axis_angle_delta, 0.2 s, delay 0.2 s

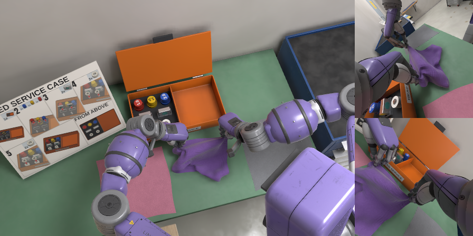R 463 -53 99, 2 0 -100, 99 12 2, 0, tips 14 39 125, 24 48 125, 6 49 126, -10 43 56. L 499 111 78, 0 -2 -100, 13 99 -2, 0, tips 15 -40 126, 21 -52 126, 3 -49 127, -13 -47 122. Base. Camera 69 255 1300, 39 -13 -91, -38 -93 -3

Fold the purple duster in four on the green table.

right position: 0.2 -0.3 4.0; rotation: -0.62 0.73 0.29 0.4; thumb: 0.2 1.6 -0.6; index: -0.3 -0.7 -0.3; middle: -0.1 -0.8 -0.4; ring: 0.0 -0.1 0.1
left position: -0.1 0.1 4.4; rotation: -0.11 0.95 -0.30 0.1; thumb: 0.2 -2.1 -0.7; index: -0.1 1.2 -0.4; middle: 0.1 0.7 -0.3; ring: 0.0 0.0 0.0
base: 0.0 0.0 0.0
